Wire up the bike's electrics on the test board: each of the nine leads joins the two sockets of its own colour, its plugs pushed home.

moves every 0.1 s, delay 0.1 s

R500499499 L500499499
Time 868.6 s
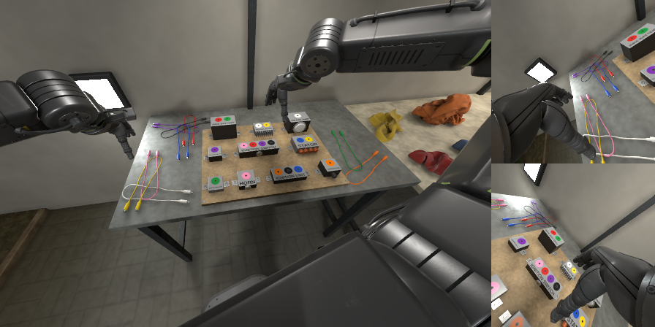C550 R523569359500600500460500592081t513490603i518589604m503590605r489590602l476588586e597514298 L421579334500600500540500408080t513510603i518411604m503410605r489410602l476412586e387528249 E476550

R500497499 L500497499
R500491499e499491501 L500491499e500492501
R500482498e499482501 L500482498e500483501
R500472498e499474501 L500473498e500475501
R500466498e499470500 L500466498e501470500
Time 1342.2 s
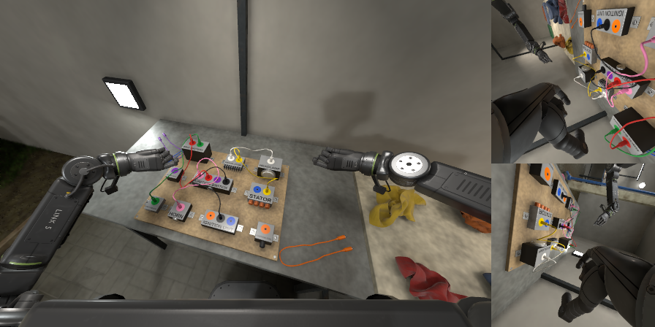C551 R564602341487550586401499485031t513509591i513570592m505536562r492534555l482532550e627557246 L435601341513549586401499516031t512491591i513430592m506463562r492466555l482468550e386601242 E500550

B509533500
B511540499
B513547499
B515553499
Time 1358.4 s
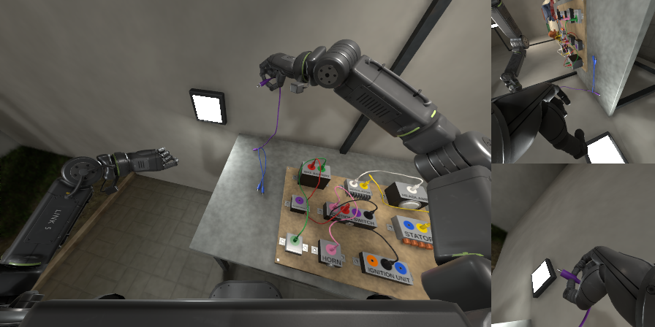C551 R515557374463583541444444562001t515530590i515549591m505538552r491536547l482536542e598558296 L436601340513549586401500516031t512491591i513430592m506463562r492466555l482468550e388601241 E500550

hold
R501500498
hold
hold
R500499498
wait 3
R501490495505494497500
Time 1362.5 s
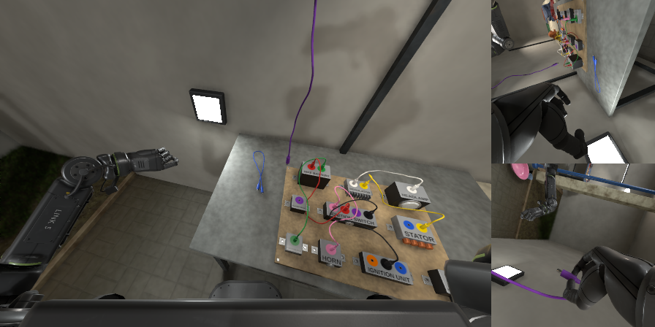C551 R524501338473547584404496472001t515530590i515549591m505538552r491536547l482536542e604533289 L435601340513549586401500516031t512491591i513430592m506463562r492466555l482468550e388601241 E500550

hold
hold
hold
hold
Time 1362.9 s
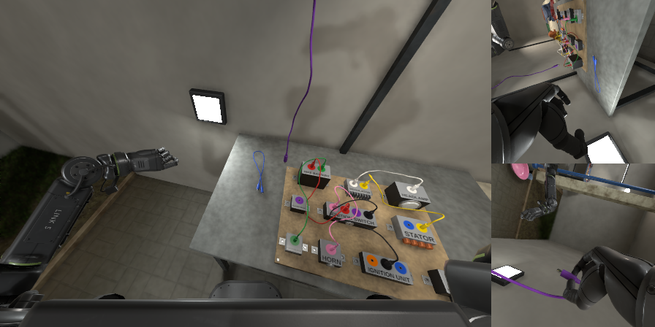C551 R524501338473547584404496472001t515530590i515549591m505538552r491536547l482536542e604533289 L435601340513549586401500516031t512491591i513430592m506463562r492466555l482468550e388601241 E500550

hold
hold
hold
hold
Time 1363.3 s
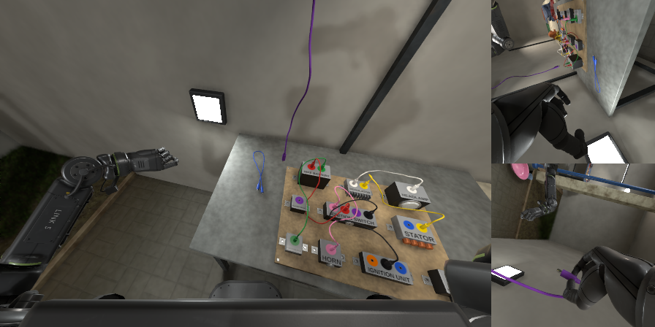C551 R524501338473547584404496472001t515530590i515549591m505538552r491536547l482536542e604533289 L435601340513549586401500516031t512491591i513430592m506463562r492466555l482468550e388601241 E500550

hold
hold
Rt499507497i501493497
hold
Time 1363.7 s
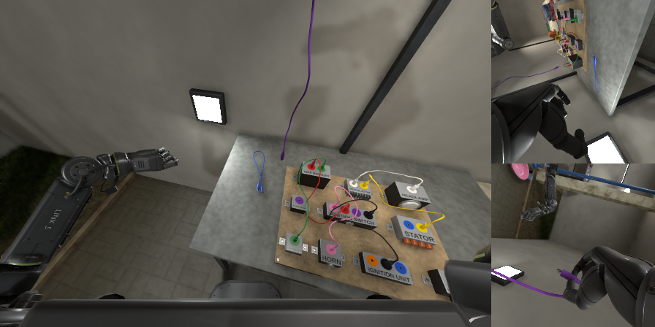C551 R524501338473547584404496472001t515530590i515549591m505538552r491536547l482536542e604533289 L435601340513549586401500516031t512491591i513430592m506463562r492466555l482468550e388601241 E500550

hold
hold
hold
hold
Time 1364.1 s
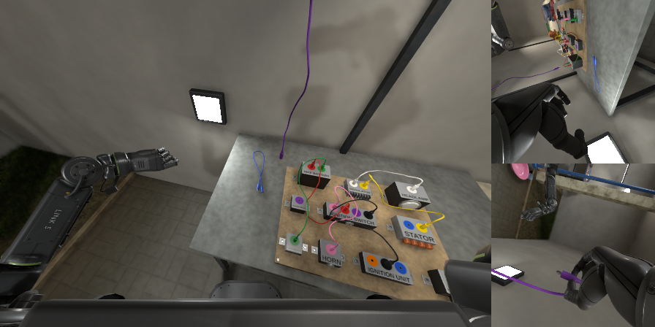C551 R524501338473547584404496472001t514530590i515549592m505538552r491536547l482536542e604533289 L435601340513549586401500516031t512491591i513430592m506463562r492466555l482468550e388601241 E500550

hold
hold
hold
hold
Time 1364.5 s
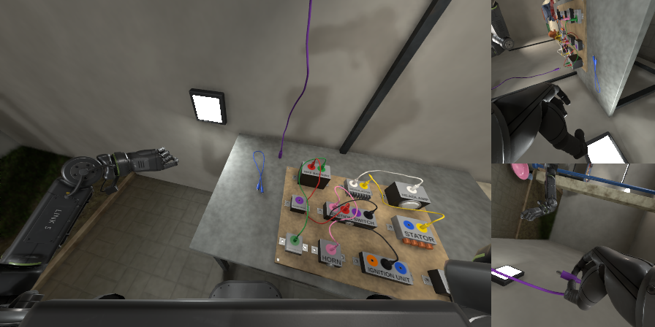C551 R524501338473547584404496472001t514530590i515549592m505538552r491536547l482536542e604533289 L435601340513549586401500516031t512491591i513430592m506463562r492466555l482468550e388601241 E500550

hold
hold
hold
hold
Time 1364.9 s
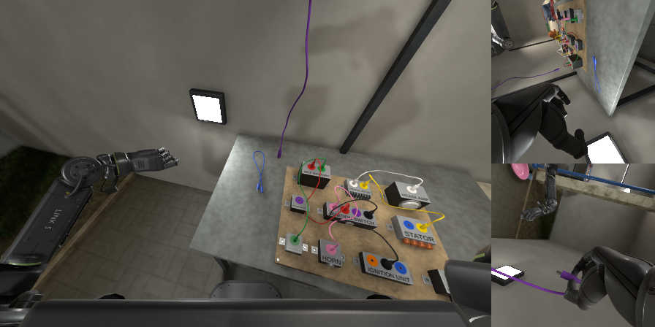C551 R524501338473547584404496472001t514530590i515549592m505538552r491536547l482536542e604533289 L435601340513549586401500516031t512491591i513430592m506463562r492466555l482468550e388601241 E500550

hold
hold
hold
hold
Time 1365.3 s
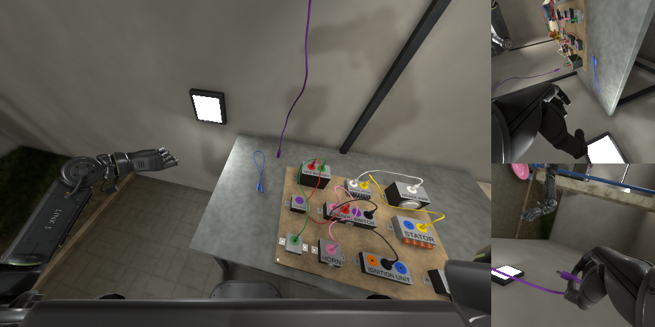C551 R524501338473547584404496472001t514530590i515549592m505538552r491536547l482536542e604533289 L435601340513549586401500516031t512491591i513430592m506463562r492466555l482468550e388601241 E500550

hold
hold
hold
hold
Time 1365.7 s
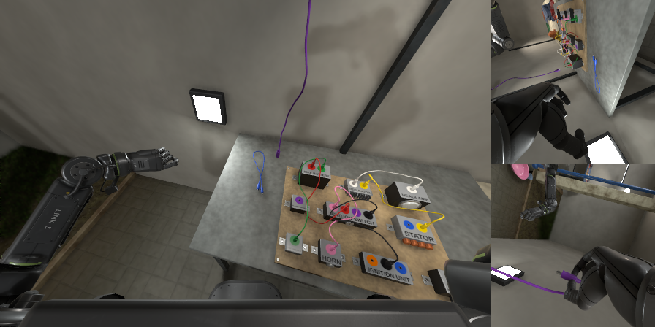C551 R524501338473547584404496472001t514530590i515549592m505538552r491536547l482536542e604533289 L435601340513549586401500516031t512491591i513430592m506463562r492466555l482468550e388601241 E500550

hold
hold
hold
L508496498500501500500t500498499i500503500
L518492497500502500500t501492499i501509500
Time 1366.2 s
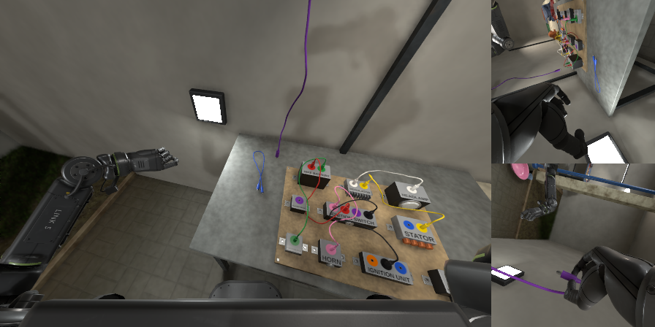C551 R524501338473547584404496472001t514530590i515549592m505538552r491536547l482536542e604533289 L436601340513549586401500516031t512491591i513430592m506463562r492466555l482468550e388601241 E500550

L531488495500503500500t501489500i501512500
L542487494500503500500t502488500i502512500
L553488493500504500500i500505500
Rt502507497 L561488492501504499500i500504500
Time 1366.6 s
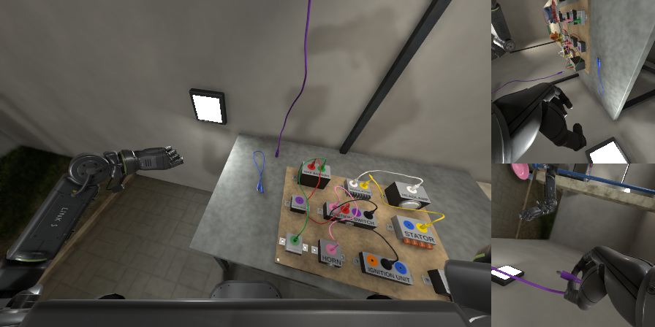C551 R524501338473547584404496472001t514530590i515549592m505538552r491536547l482536542e604533289 L446598339516550585402499518014t514479591i514443592m506463562r492466555l482468550e389601246 E500550

L566490491501505499500t500497500
L569491491501505499500t499504499i501506498
L570493491500505500500t499503500i500501500
L570494491500504500500t500500499i500501500
